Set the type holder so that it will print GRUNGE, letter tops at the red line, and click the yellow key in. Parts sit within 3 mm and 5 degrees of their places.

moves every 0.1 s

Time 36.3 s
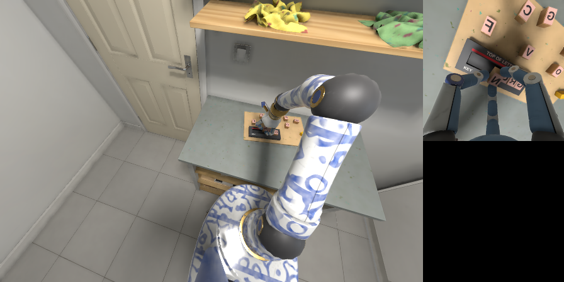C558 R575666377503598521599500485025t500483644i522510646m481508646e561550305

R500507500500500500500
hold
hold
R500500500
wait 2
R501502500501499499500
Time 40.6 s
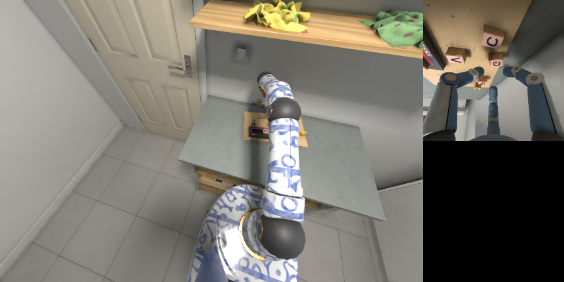C558 R594666413548588506535475590040t500472647i524514647m475514646e557587331

R502505507498493496500
R501503502
hold
R500500500
hold
hold
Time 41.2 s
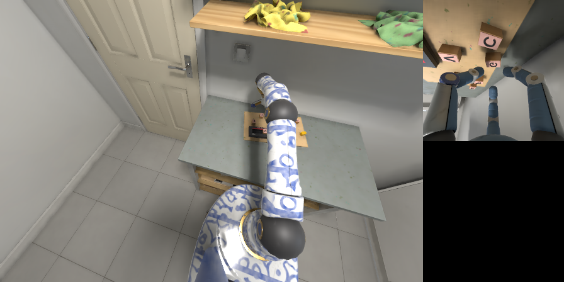C558 R594667415549587507531475592040t500472647i524514647m475514646e556590333

R500502500501498500500
R499504499501497500500
R499506498500498500500
R500508499
R500508500
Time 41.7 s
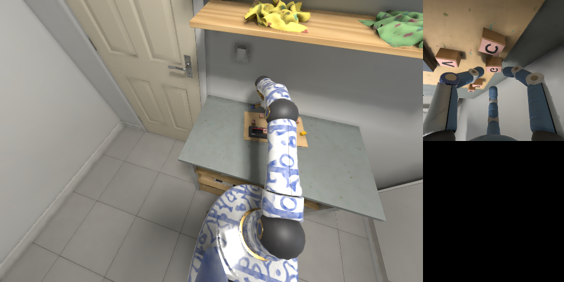C558 R594671414549587508528475592040t500472647i524514647m475514646e556589332

R500507500t500503500i497498500m502499500
R500505500t500506500i495497500m504498500
R500503500m504498500
Rt500505500i496497500m504498500
R500501500t500500499i500499499m504498500
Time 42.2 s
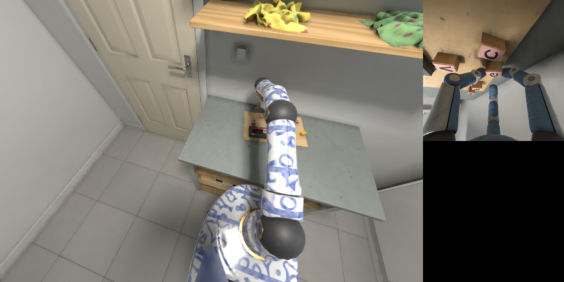C558 R594673415549587509528475592032t500477647i521513647m479512646e556590333

Rt500504498i496496498m503499499
Rt500507497i492494496m505497497
hold
hold
R499497497501500500500i494493497
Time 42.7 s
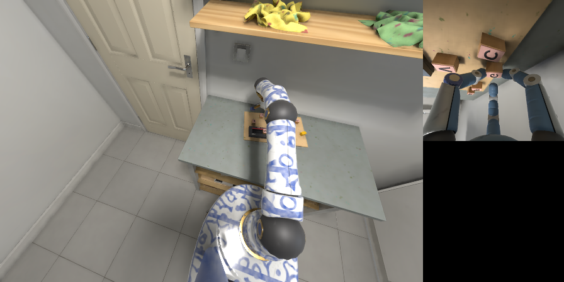C558 R594673414549587509528475592026t500478646i519514646m485509644e556590333

R496494492502501500500m501500500
R488486480504504500500i495492497e495464487
R480480467507507500500
R474478455509510499500
R470481448511511500500
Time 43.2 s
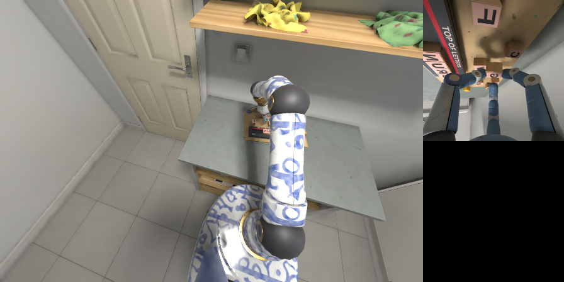C558 R584664398551585514538462585026t500478646i519514646m485509644e550569323

R469488448511511500500
R471495450510511500500
R477499461508509500500
R485502473505506501500
R492506486502504500500
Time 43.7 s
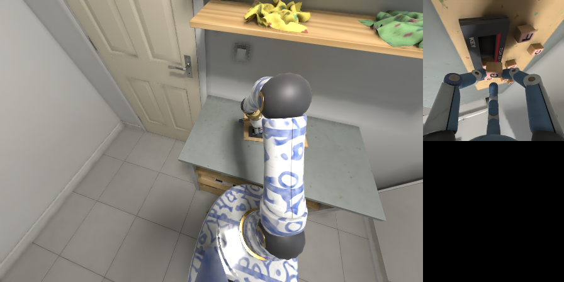C558 R572663378553582520550450571026t500478646i519514646m485509644e536552309

R497510495500502500500
R499509499
R500506500
R500503500i495491497
hold
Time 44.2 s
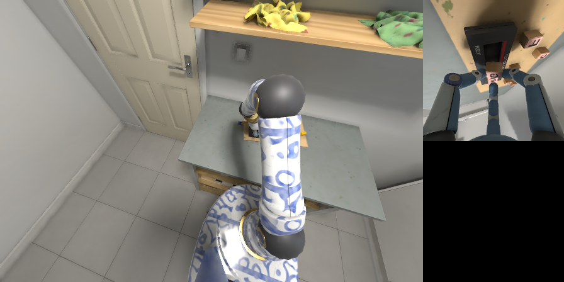C558 R572666377554582520550450571026t500478646i519513646m485509644e535554310

hold
hold
R501500501
R502502501
R502504501
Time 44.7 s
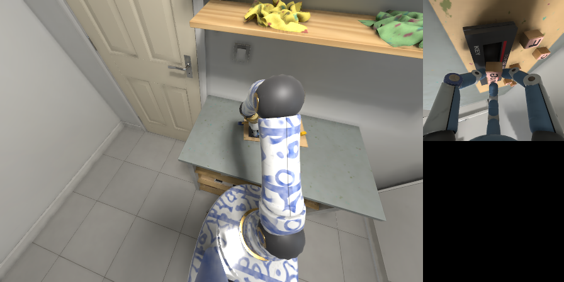C558 R572667378554582520550450571026t500478646i519513646m485509644e535554311

R501505501500500499500
R500504500499500499500
R500502500498500500500
R501501500495500501500
R501501501491500501500
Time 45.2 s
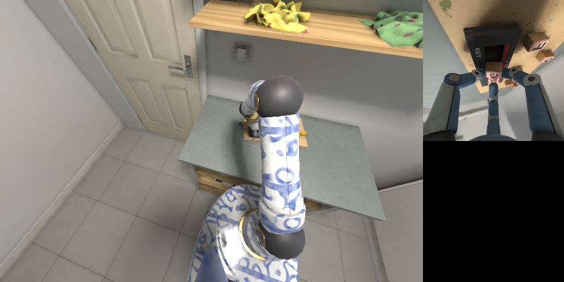C558 R573669378554583515550454573026t500478646i519513646m485509644e536556313

R501501502489500502500
R502501503488500502500
R503501504488499502500
R503503504489500502500
R502503502492500502500
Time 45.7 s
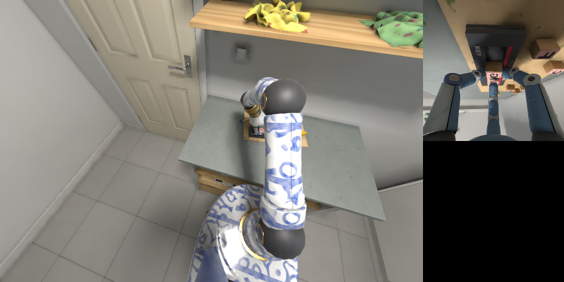C558 R573670379551586497552473581026t500478646i519513646m485509644e542562318

R501503502496500501500
hold
hold
R500500500
hold
Ri496491497
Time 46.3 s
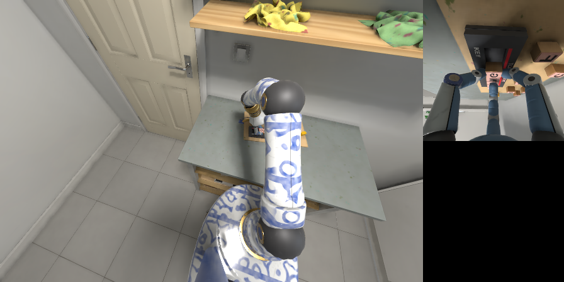C558 R574671379550586495552475582026t500478646i519513646m485509644e543564320

Rt500503499i498496499
R500500500t500501500i499500500
Rt500499500i500501500m499501500
Rt500498500i501501500m498501500
Rt500497499i502500499m497502500
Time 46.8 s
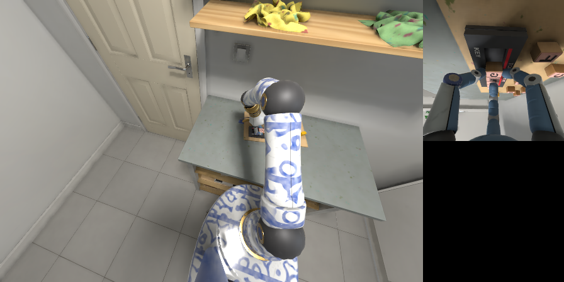C558 R574671379550586495552475582028t500476647i520514647m485509644e543564320

Rt500497500i503501499m497502500
R500497500t500496500i503501500m497502500
R500494500m498501500
R502491500i501500500m497501501
R505488501501501501500i501499500m496502502
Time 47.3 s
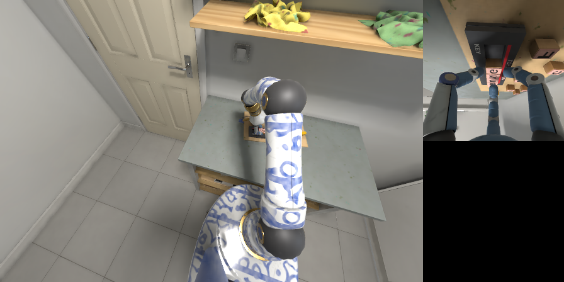C558 R574668379550586495552475582036t500472646i523515647m481511644e543562319

R514489505505504503500m496502502e514493495
R529494510511508505500m496502502
R545498515516513508500
R556499519519516511500
R561499521520518514500
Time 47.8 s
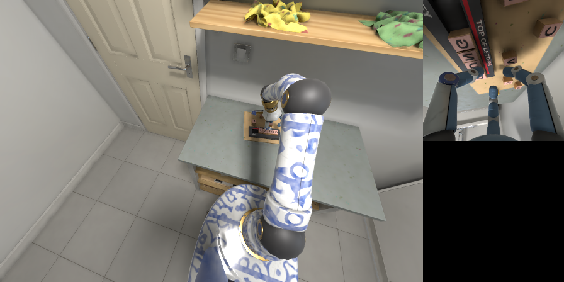C558 R592666386539592506569466564040t500472646i524514646m476514646e557560317

R563499521520519515500
R564499521520519515500
R563500521519518516500
R557501519516516515500
R546503515513513513500
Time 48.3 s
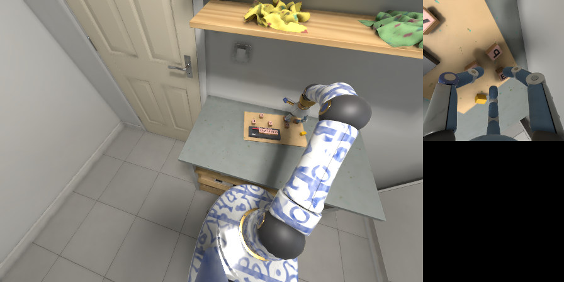C558 R624666398518595527594475525040t500472646i524514646m476514646e583570314

R529505511509509509500
R514505506505504504500
R504504502502501501500
R501502500
hold
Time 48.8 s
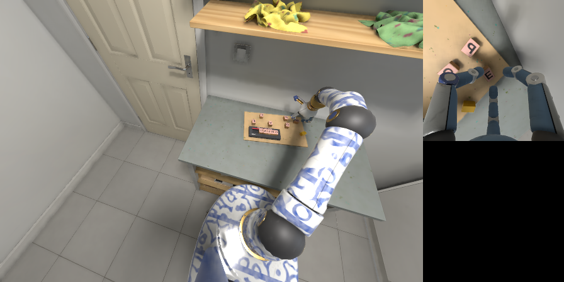C558 R633668401512593533597482515040t500472646i524514646m476514646e591577313

hold
hold
R500501503
R501504505501500501500
R500506504
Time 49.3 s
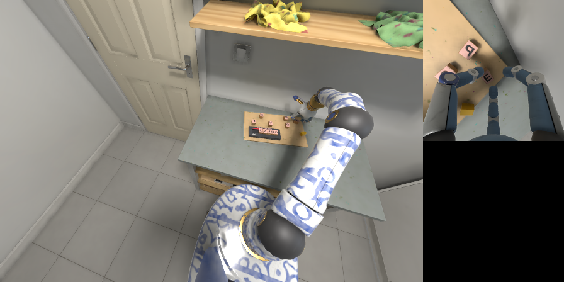C558 R633669402511593534597483515040t500472646i524514646m476514646e591578313

R500507501
R500507500
R500507500t500502500i498499500m502499500
R500506500t500504500i496498500m504498500
R500504500t500504500
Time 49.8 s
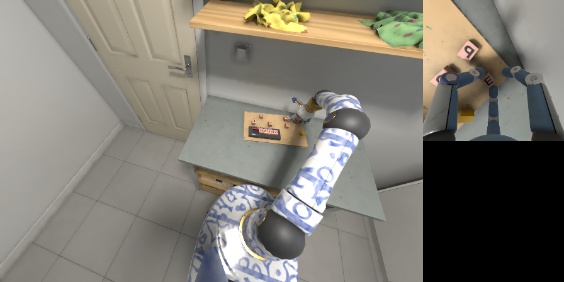C558 R633673403511593534597483515035t500474646i522513646m478513646e592580314

Rt500504500i496497500m504498500
Rt500501500i500499500m501499500
Rt500503499i496498498m504497498
Rt500505498i495497497m506495497
hold
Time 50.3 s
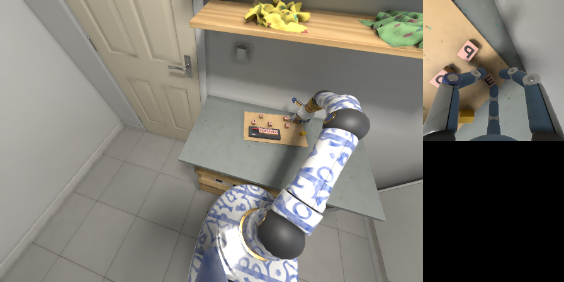C558 R633673403511593534597483515028t500476646i517510644m481512646e592581314

R500500500t500506498i496498499m506495498
hold
R500497500m505494498
R499493500500499500500
R497485499500497499500
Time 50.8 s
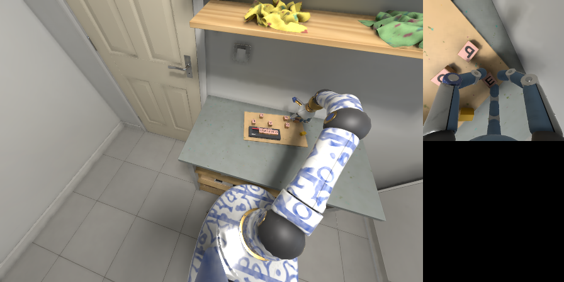C558 R632671403511593534597482516025t500477646i514508644m481513646e592580314

R492479496499494499500
R478478492498484499500
R462482487498473498500m504492497e501474481
R450489483498464496500e502473477
R442495480499458496500
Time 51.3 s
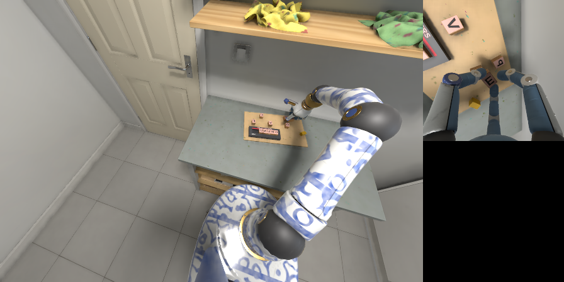C558 R614662396501594535579478558025t500477646i514508644m481512646e591568306

R438499480501455496500
R438500480503454496500
R438501479505455496500
R438501479506455497500
R440500480508457497500
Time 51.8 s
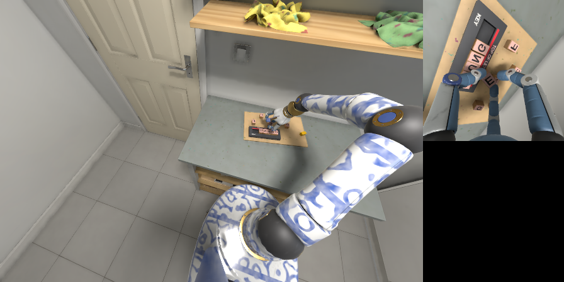C558 R580662385480592535508466594026t500477646i514508644m481512646e594560295

R445500482509460497500
R458500486507470498500
R473501491505481499500
R486506495503490500500
R495510498501496501500
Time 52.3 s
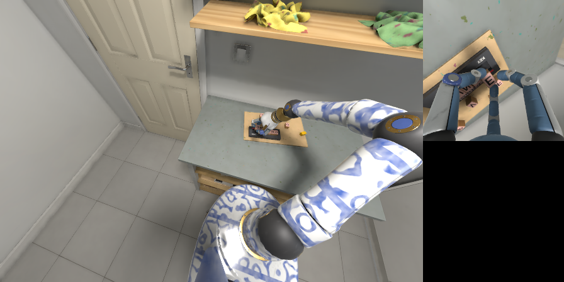C558 R564664379469589534470457585026t500477646i514508644m481512646e597561292

R499510500
R500507500
hold
hold
hold
R501501500500499500500m504492498
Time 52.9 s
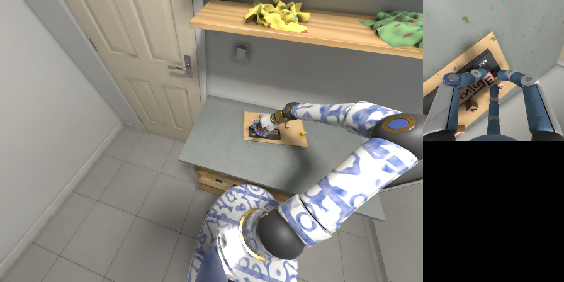C558 R564666379468589534470457585026t500477646i514508644m481512646e598563293

R503502500500498500500
R504503500500497500500
R503504500
R501505500
R500504500498500500500
